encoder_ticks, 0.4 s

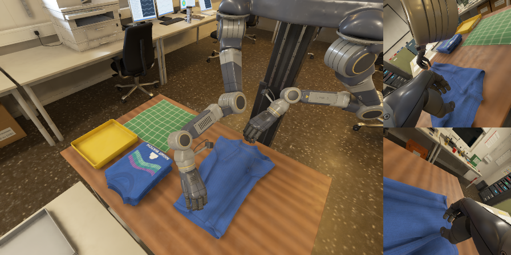R joints -38 41 52 57 8 -72 -75, 563 10 851, 3 6 -100, 45 89 7, 19, tips 15 30 124, 21 65 125, 4 65 125, -12 64 122, -28 66 109. L joints -40 -43 -28 128 -50 -55 48, 190 26 902, 12 -5 -99, -90 41 -13, 28, tips 15 -26 124, 21 -68 125, 4 -68 125, -12 -69 122, -28 -71 109. Torso joints 669. Base. Camera 834 195 1514, -57 -46 -68, -63 77 1
1615,2513,2639,2700,2144,1232,1197,19,15,30,124,21,65,125,4,65,125,-12,64,122,-28,66,109,1590,1558,1731,3504,1475,1424,2598,28,15,-26,124,21,-68,125,4,-68,125,-12,-69,122,-28,-71,109,669,0,0,2048

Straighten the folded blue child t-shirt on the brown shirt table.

1460,2429,2700,2883,2127,1258,1365,16,15,31,124,21,65,125,4,65,125,-12,62,122,-27,64,108,1591,1559,1731,3504,1476,1423,2596,28,15,-25,124,21,-68,125,4,-68,125,-12,-68,122,-28,-71,109,668,0,0,2048
